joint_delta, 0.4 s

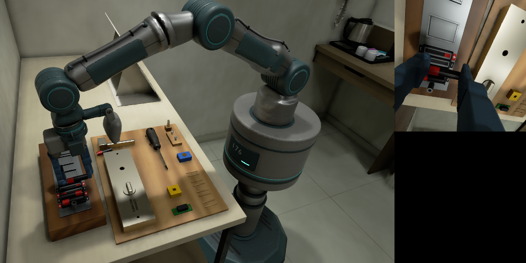R joints 7 56 57 1 73 -85, 721 -78 101, -11 3 -99, -97 21 11, 49. Torso joints 164. Base. Camera 881 483 658, -56 -58 -59, -77 63 11

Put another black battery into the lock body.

R502545442499508498490 B500500500
